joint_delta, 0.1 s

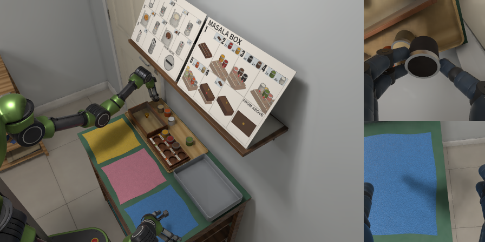R joints 7 18 116 57 -113 82, 598 -161 134, 53 21 -82, 37 -93 0, 126, tips 0 -75 146, 12 74 147, -12 74 147. L joints 39 55 52 -18 -69 -132, 666 705 111, 24 -4 -97, 16 99 0, 34, tips 0 25 145, 12 -26 146, -12 -26 147. Torso joints 509. Base. Camera 554 -700 1343, 14 68 -72, 98 -20 0

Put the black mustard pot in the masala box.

L469461587495449499485t500487496i500510498m500510497
